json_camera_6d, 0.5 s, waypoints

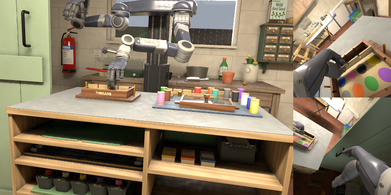R -393 -440 1356, -5 98 18, -37 15 -92, 96, tips 15 -12 123, 21 106 124, 4 106 125, -13 107 122, -28 104 102. L -152 -51 1096, -6 99 10, 25 -8 96, 0, tips 16 -41 123, 24 -54 125, 7 -53 125, -10 -43 56, -22 -42 51. Base. Camera 1115, 5 -98 -18
{"right": {"position": [-0.393, -0.440, 1.356], "rotation": [0.927, 0.110, -0.359, -0.372, 0.154, -0.915], "gripper": 0.096, "thumb": [0.015, -0.012, 0.123], "index": [0.021, 0.106, 0.124], "middle": [0.004, 0.106, 0.125], "ring": [-0.013, 0.107, 0.122], "little": [-0.028, 0.104, 0.102]}, "left": {"position": [-0.152, -0.051, 1.096], "rotation": [-0.966, -0.079, 0.247, 0.254, -0.084, 0.964], "gripper": 0.000, "thumb": [0.016, -0.041, 0.123], "index": [0.024, -0.054, 0.125], "middle": [0.007, -0.053, 0.125], "ring": [-0.010, -0.043, 0.056], "little": [-0.022, -0.042, 0.051]}, "base": [0.000, 0.000, 0.000]}

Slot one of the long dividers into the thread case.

{"right": {"position": [-0.392, -0.440, 1.356], "rotation": [0.927, 0.111, -0.358, -0.372, 0.153, -0.915], "gripper": 0.096, "thumb": [0.015, -0.012, 0.123], "index": [0.021, 0.106, 0.124], "middle": [0.004, 0.106, 0.125], "ring": [-0.013, 0.107, 0.122], "little": [-0.028, 0.104, 0.102]}, "left": {"position": [-0.153, -0.046, 1.097], "rotation": [-0.966, -0.078, 0.247, 0.253, -0.085, 0.964], "gripper": 0.000, "thumb": [0.018, -0.074, 0.105], "index": [0.019, -0.035, 0.115], "middle": [0.004, -0.036, 0.114], "ring": [-0.010, -0.043, 0.056], "little": [-0.021, -0.042, 0.051]}, "base": [0.000, 0.000, 0.000]}
